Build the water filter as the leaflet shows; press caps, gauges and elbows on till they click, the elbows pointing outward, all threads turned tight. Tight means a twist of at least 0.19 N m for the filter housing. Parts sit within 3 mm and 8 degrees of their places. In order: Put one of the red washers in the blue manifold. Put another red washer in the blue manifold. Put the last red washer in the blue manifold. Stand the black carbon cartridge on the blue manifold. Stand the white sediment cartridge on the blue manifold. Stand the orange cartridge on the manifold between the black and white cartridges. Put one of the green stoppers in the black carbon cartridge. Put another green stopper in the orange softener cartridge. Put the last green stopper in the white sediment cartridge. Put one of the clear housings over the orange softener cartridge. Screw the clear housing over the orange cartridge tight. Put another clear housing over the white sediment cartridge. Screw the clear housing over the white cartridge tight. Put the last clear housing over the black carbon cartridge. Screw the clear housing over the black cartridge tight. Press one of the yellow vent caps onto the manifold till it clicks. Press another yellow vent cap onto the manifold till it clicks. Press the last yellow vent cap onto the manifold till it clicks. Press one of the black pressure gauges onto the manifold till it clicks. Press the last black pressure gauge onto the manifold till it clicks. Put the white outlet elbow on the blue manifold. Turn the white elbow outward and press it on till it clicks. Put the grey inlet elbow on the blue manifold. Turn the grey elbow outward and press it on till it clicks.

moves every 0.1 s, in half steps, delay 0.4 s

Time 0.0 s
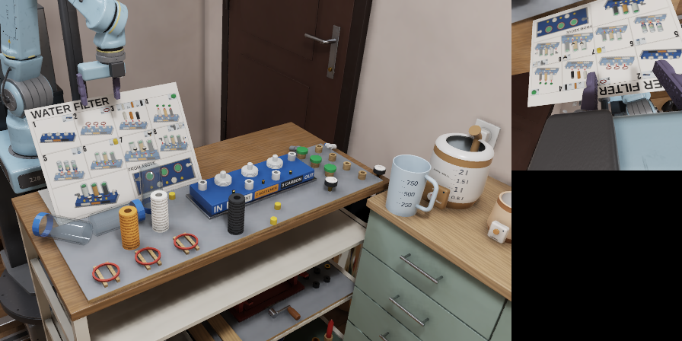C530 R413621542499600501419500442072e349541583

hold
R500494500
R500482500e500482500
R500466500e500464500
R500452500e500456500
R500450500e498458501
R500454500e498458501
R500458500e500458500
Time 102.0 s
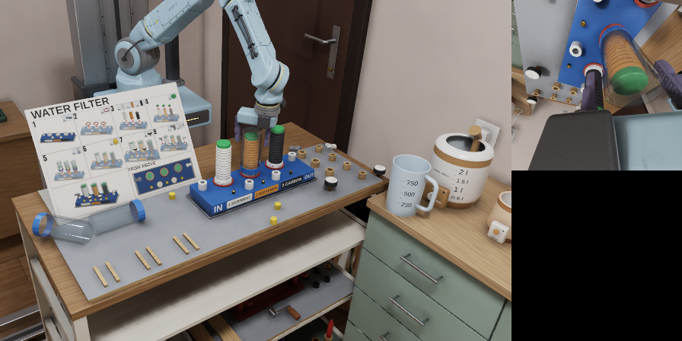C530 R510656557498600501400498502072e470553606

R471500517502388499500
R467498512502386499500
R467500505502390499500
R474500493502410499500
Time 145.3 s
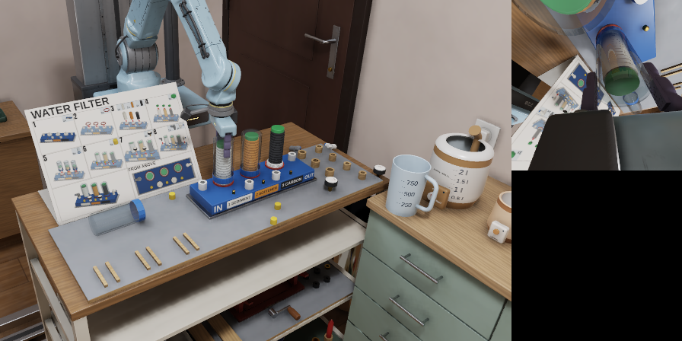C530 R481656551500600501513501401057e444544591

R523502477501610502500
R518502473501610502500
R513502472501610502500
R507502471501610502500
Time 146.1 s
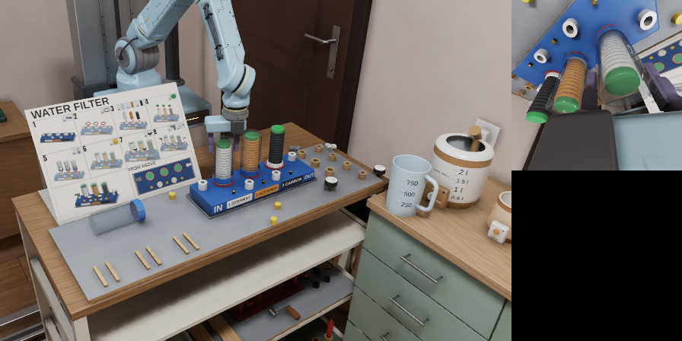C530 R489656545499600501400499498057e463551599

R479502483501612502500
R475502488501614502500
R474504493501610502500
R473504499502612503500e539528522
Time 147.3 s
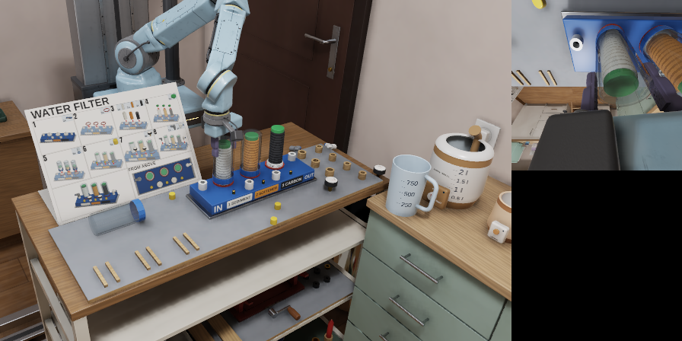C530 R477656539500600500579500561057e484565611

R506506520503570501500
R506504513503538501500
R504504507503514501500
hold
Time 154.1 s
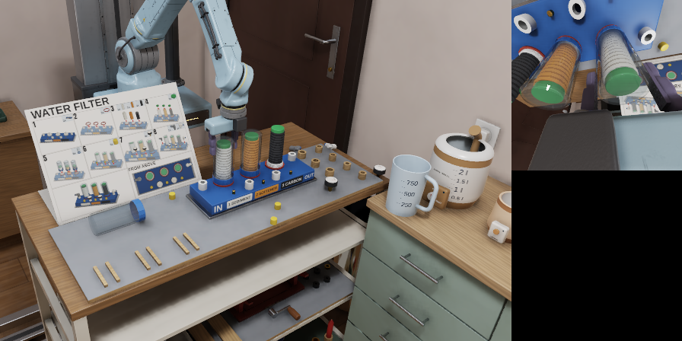C530 R489656547500600501409500458057e458549597

R487502473501610502500
R483502478501610502500
R478502481501612502500
R475502488501612502500
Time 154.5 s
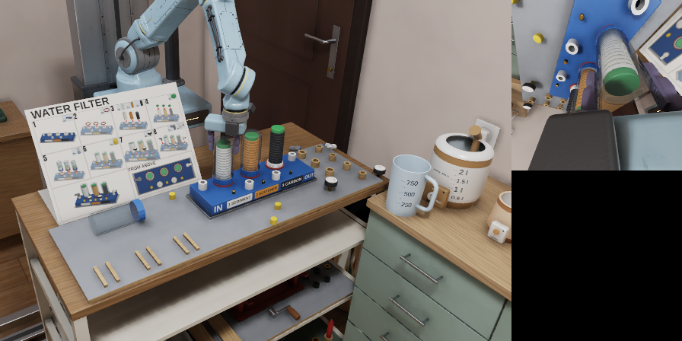C530 R489656541500600501408499540057e466553599

R472504495502610503500
R471504500502610503500
R473504506502612503500
R475504512504610502500
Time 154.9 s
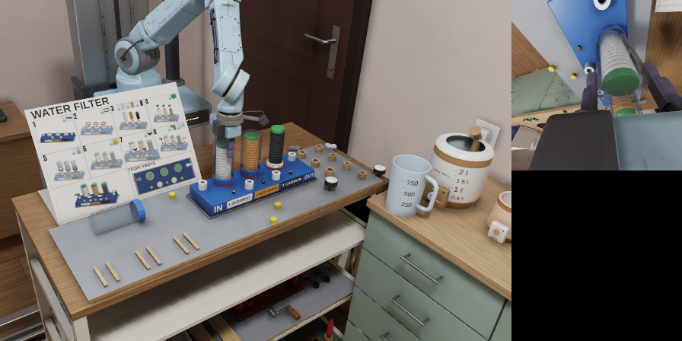C530 R485656537500600500469500595057e472557602

R478504517504610502500e542534530
R481504522504610502500
R486506526503610501500
R493504529501610502500
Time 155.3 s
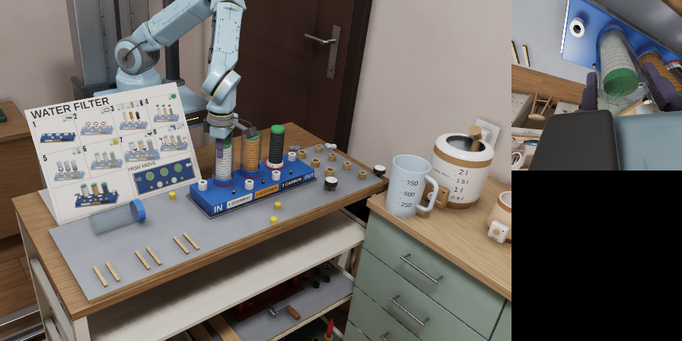C530 R479656537500600500550500587057e479562607

R498506530501608502500
R503506527501594502500
R502500492500470500500
hold
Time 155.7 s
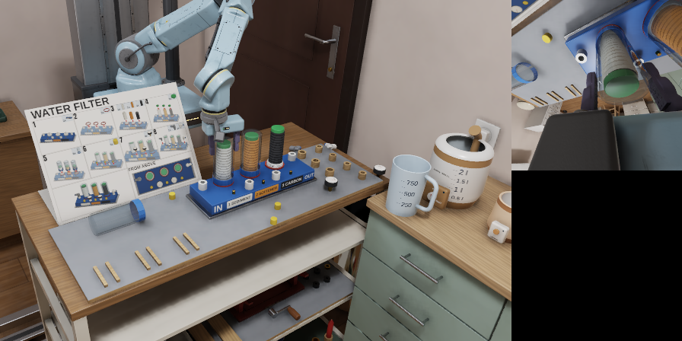C530 R475656542500600500598500522057e488569615

hold
hold
hold
R502498499502504499490
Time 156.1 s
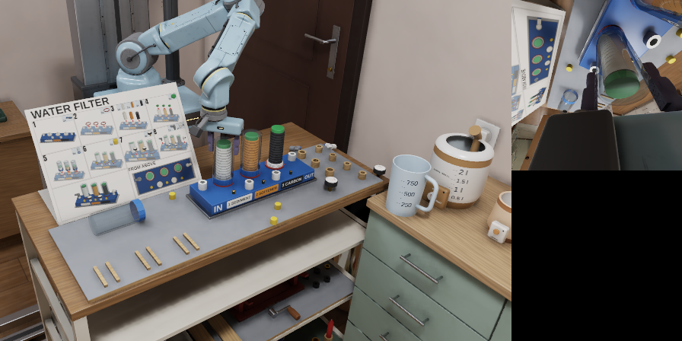C530 R475656544499600500600501499057e490571616

R503498501502510499500
R503498501502512499500
R503498501502512499500
hold
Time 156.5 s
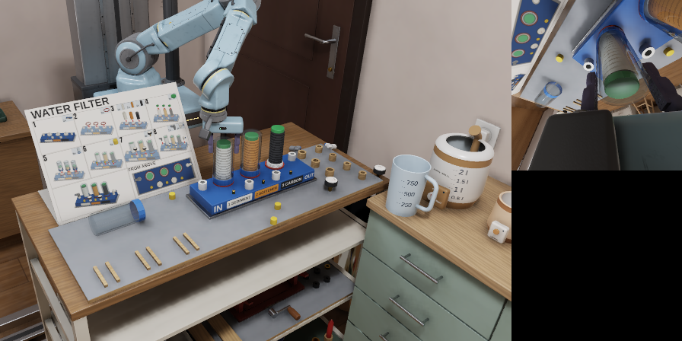C530 R475656543499600500600501506057e489570616

R503498498502504499500
hold
hold
R504498499502504499500
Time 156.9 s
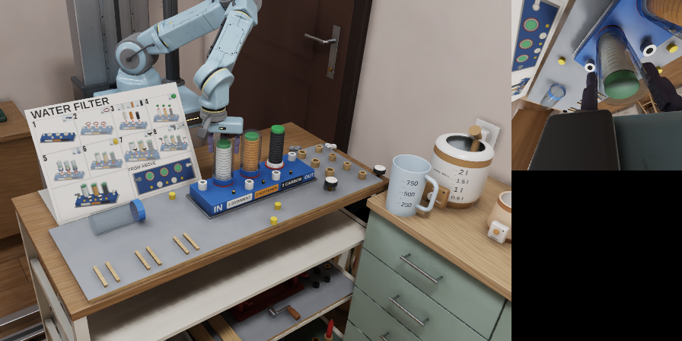C530 R475656544499600500600501498057e490571617

R504498502502508499500
R504498502502510499500
R504498502502510499500
hold
hold
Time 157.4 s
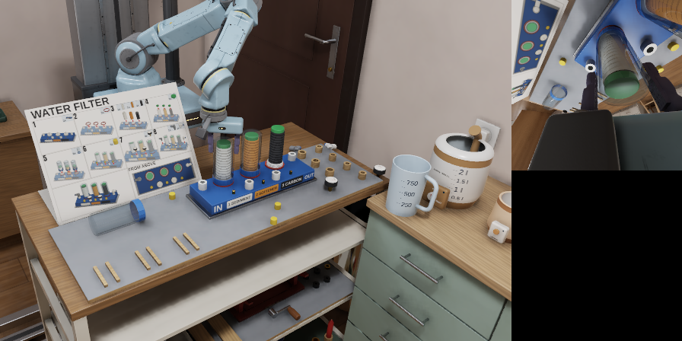C530 R475656544499600500600501496057e490571617

R503498498502502499511
R501498497500500500500
R498496497
R497492499
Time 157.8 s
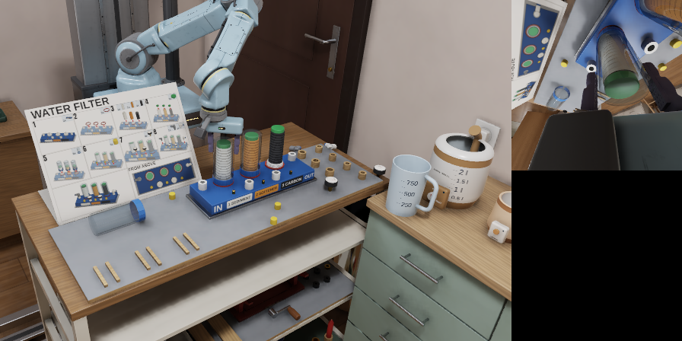C530 R475656544499600500600501493057e491572618

R497474499
R494454499502500499500
R482440491502502496500
R464440479503508493500
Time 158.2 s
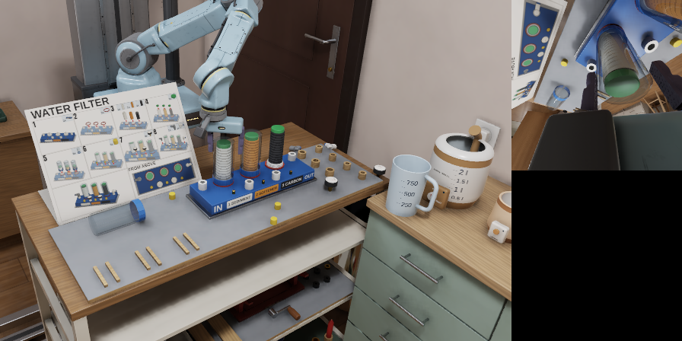C530 R475655544499600500600501493068e490571617

R441476463504516488500
R422516449506520484500
R414536444509524482500
R415540446510528479500
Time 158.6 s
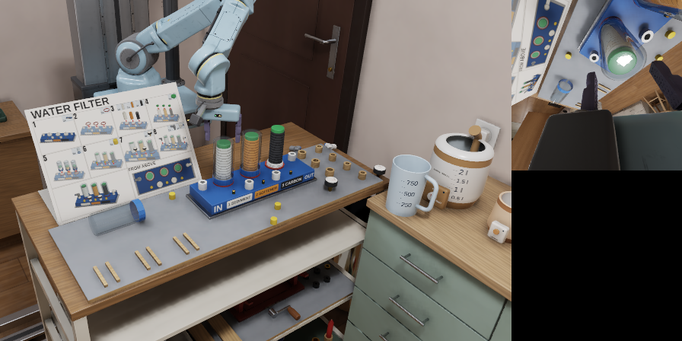C530 R471644542502600501599498490068e485564616

R419540448513530477500
R418540447515530476500
R417540448516530477500
R418538449519530478500
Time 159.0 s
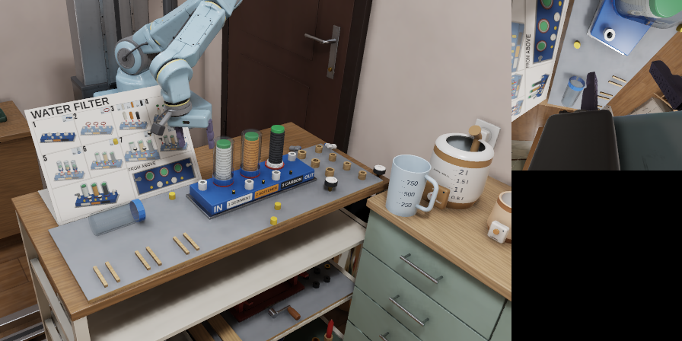C530 R453649531517598506595486472068e475565596

R419538448519530478500
R417538448519530478500
R417538448520526479500
R417540448519522482500
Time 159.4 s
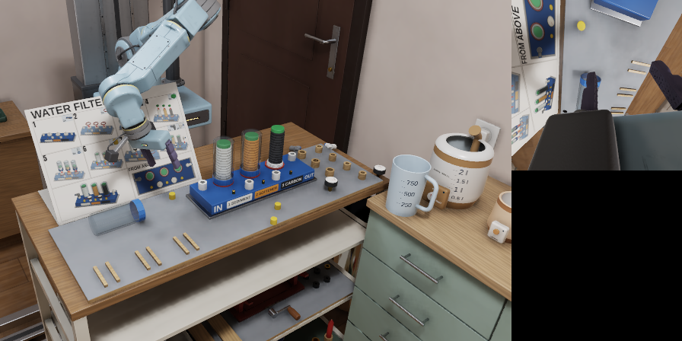C530 R436658519535593512582475449068e458572573

R420538450517518486500
R430532458512516489500
R446524466509512492500
R465516477
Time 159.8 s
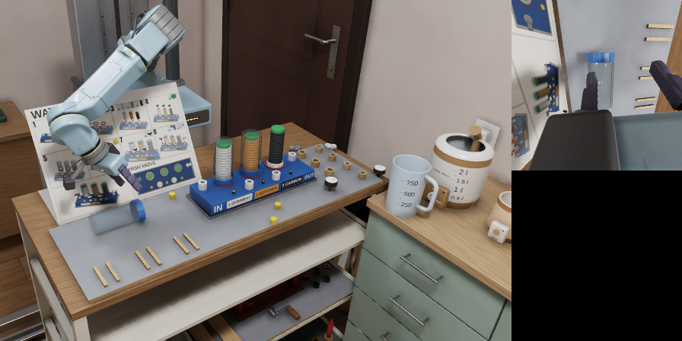C530 R417667508552584517566473430068e436584555

R483508490502502499500
hold
hold
hold
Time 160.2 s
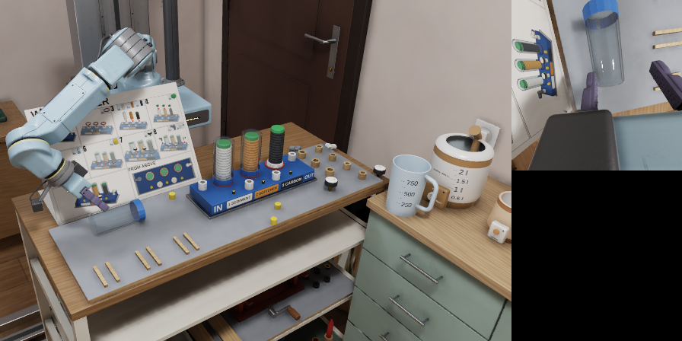C530 R405672500558579518558475423068e421593548

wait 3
R501518504
R504538509
R511554512
R517560510
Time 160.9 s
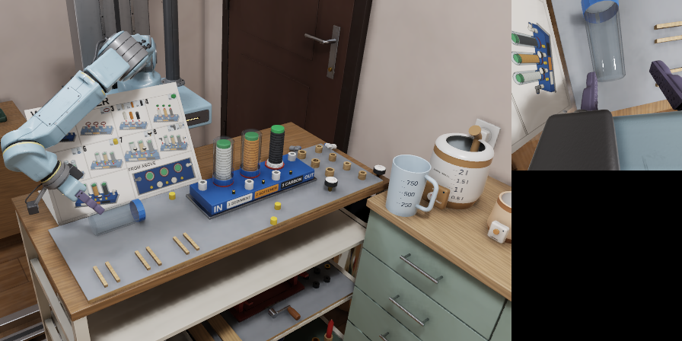C530 R405673500558579518558475422068e420594547

R518550502
R515536497500500500460
R509516496497500499460
R503506501498500501460
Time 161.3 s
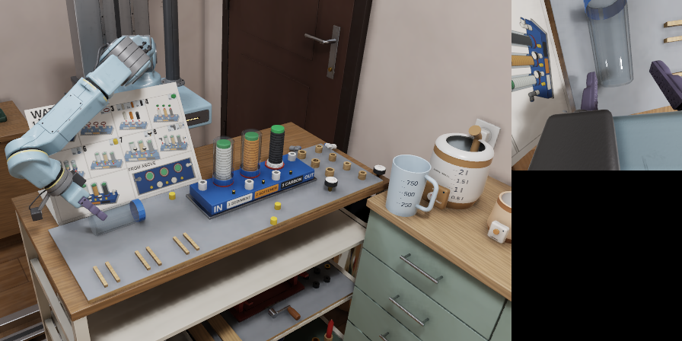C530 R406681502559579518558475422068e422600546

R501500502500500500460
R500500500500500500490
R500500500500500500490
R500496500500500500490
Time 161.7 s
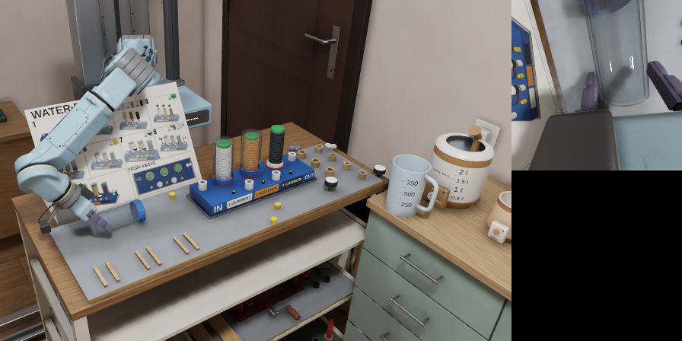C530 R409688502559579517558474422058e424603546

R504474502499494498500
R510448508496482498500
R521428520492462496500
R536418531487446492500
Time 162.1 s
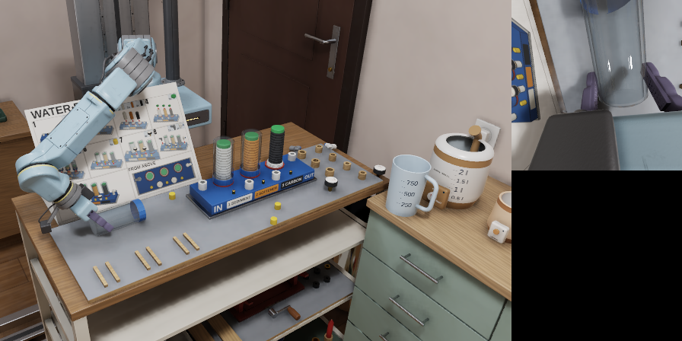C530 R409688502559579518558475422057e424603546

R548424540485436488500
R556436547487428487500
R560446549487424485500
R557454549488424482500
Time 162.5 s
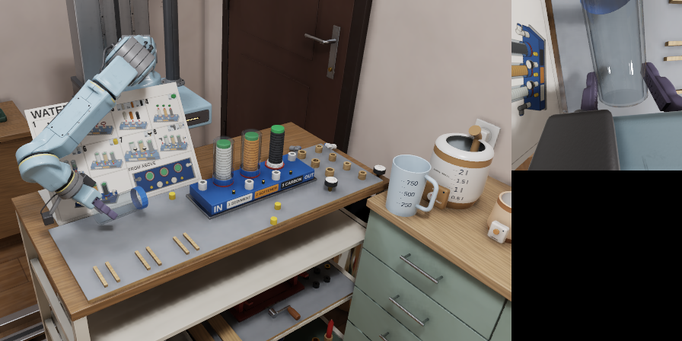C530 R412676505556579525571470437057e425591549

R556458547488424479500
R555462545490424478500
R552464545492422477500
R551464543493422476500
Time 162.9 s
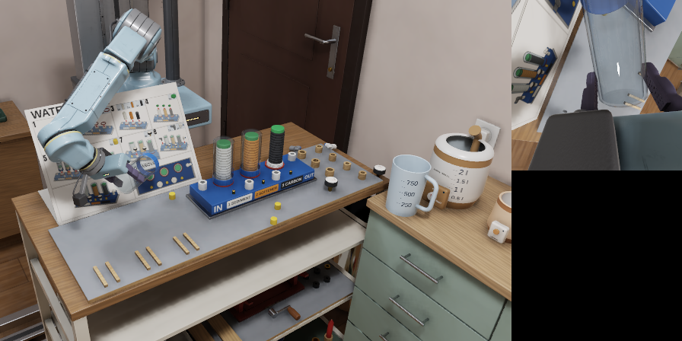C530 R424663515545577544589456485057e430578556

R547464541497422473500
R546466539499422474500
R546468539501422473500
R545468537501424473500
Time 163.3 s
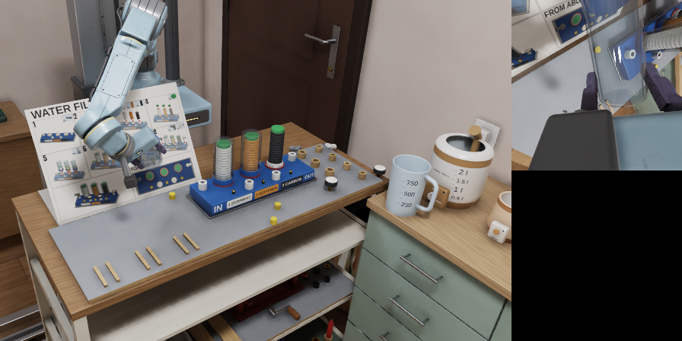C530 R436655525528575560573443538057e433569562

R543468536505422472500
R542468534508424473500
R544468533508422473500
R542468534511424473500
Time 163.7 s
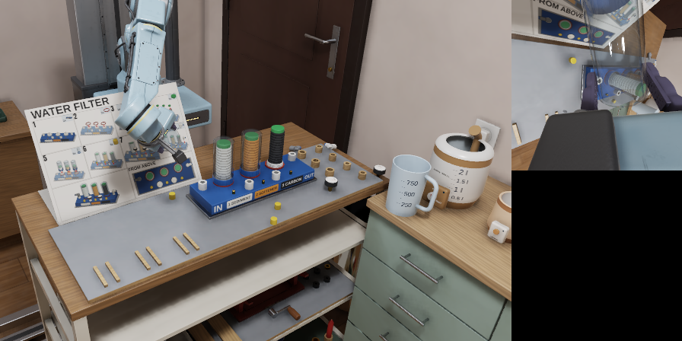C530 R446648533505573568527433569057e437564567

R541470533515424476500
R540470531516426477500
R541470533516426477500
R543470531519426478500
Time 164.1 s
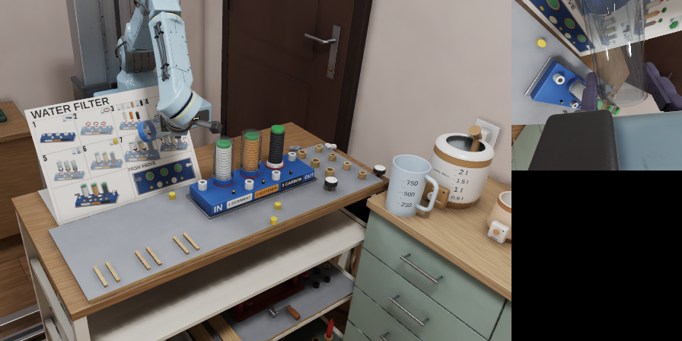C530 R455640541480571567471430565057e441560571

R545470530521424481500
R543470529522424483500
R543468531524424486500
R545468530525426488500
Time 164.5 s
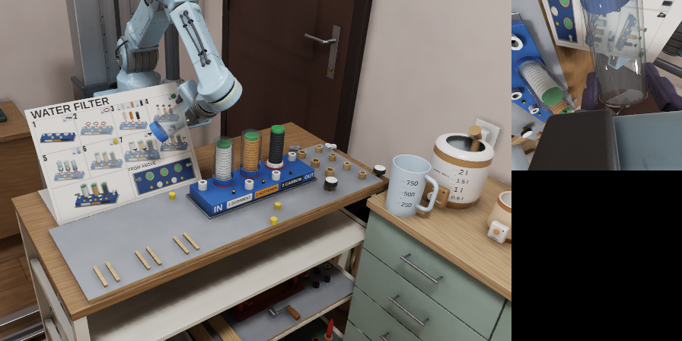C530 R464634547456569558430433527057e446557577

R547468531527426489500
R547468531527426494500
R547468531527428497500
R550466531528428498500e526490538
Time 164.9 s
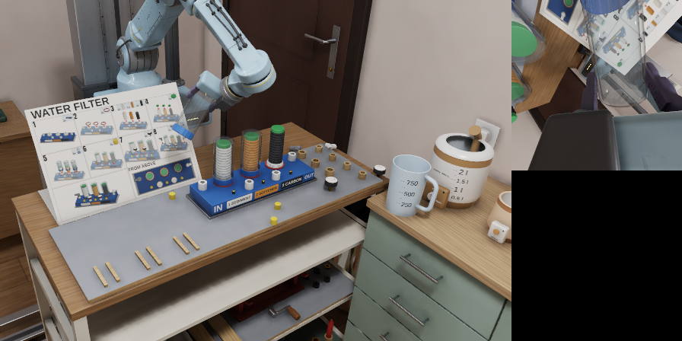C530 R473627554437567539423443472057e453555584

R552464530527428501500
R556464532527428504500
R558464536526430507500
R562466538526432509500
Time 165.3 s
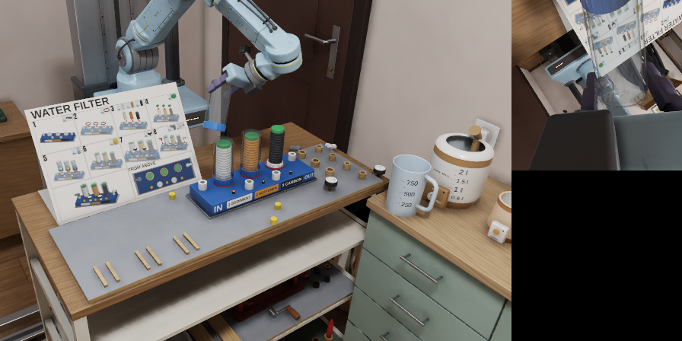C530 R484620560425565514450458424057e459552593

R568476541523432513500
R570492542523434516500
R560526535520440515500
R544556523514448514500e527522504
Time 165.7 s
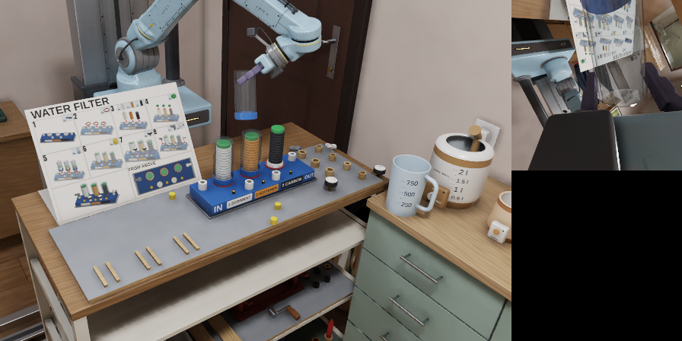C530 R497612568423563486499476403057e466550604

R525562512511462512500
R509548503506480506500
R501526502503492501500
R500508500
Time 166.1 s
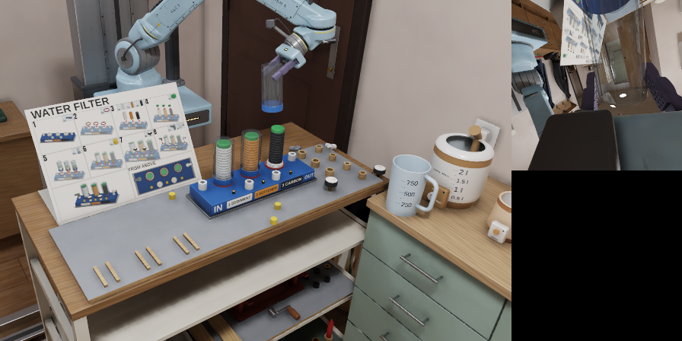C530 R510614576430559460546495411057e473553611

R500500500500500500500
hold
hold
hold
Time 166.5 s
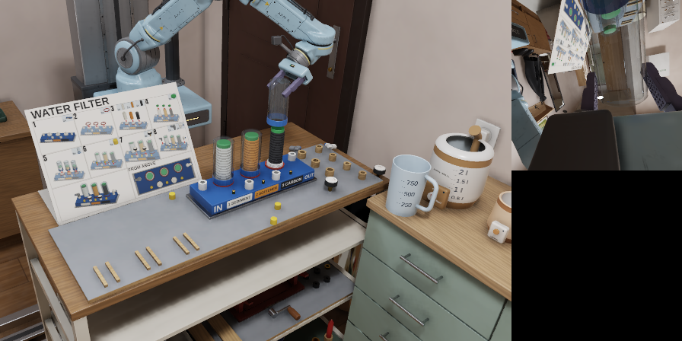C530 R513623577433557452558500419057e475555609

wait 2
R502516492
R504538485499500503500
R504566488
R502584496
R500590500e521550467
